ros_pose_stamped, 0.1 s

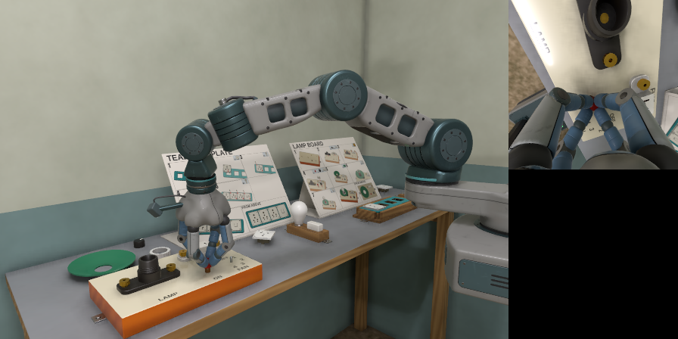R 590 357 73, 11 -14 -98, 30 -94 17, 10, tips 0 -14 154, 15 0 156, 0 15 156, -15 0 156. Base. Camera 66 861 374, 60 -78 -15, -79 -61 -2
pose: {position: {x: 0.5896, y: 0.3570, z: 0.0732}, orientation: {x: 0.983, y: 0.158, z: 0.045, w: 0.077}}
gripper: {position: 0.0100}
thumb: {thumb_x: 0.0000, thumb_y: -0.0135, thumb_z: 0.1543}
index: {index_x: 0.0152, index_y: 0.0000, index_z: 0.1564}
middle: {middle_x: 0.0000, middle_y: 0.0155, middle_z: 0.1557}
ring: {ring_x: -0.0146, ring_y: 0.0000, ring_z: 0.1559}
base: {forward: 0.0000, left: 0.0000, turn_left: 0.000}

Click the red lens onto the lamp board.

pose: {position: {x: 0.5897, y: 0.3571, z: 0.0720}, orientation: {x: 0.983, y: 0.158, z: 0.044, w: 0.078}}
gripper: {position: 0.0000}
thumb: {thumb_x: 0.0000, thumb_y: 0.0005, thumb_z: 0.1463}
index: {index_x: -0.0119, index_y: 0.0000, index_z: 0.1384}
middle: {middle_x: 0.0000, middle_y: -0.0096, middle_z: 0.1397}
ring: {ring_x: 0.0114, ring_y: 0.0000, ring_z: 0.1389}
